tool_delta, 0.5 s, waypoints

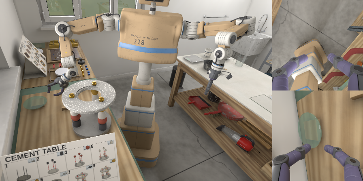R -536 743 927, -66 73 -16, 71 68 18, 27, tips 0 -22 146, 0 22 147. L 472 532 788, -1 100 0, -51 -1 -86, 42, tips 0 29 146, 0 -29 146. Base. Camera 1634, 5 59 81, 100 -8 0

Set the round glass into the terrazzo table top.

R513499499504496496501t500499500i500500500 L501500500500499500501t500500500i500500500 B500500501
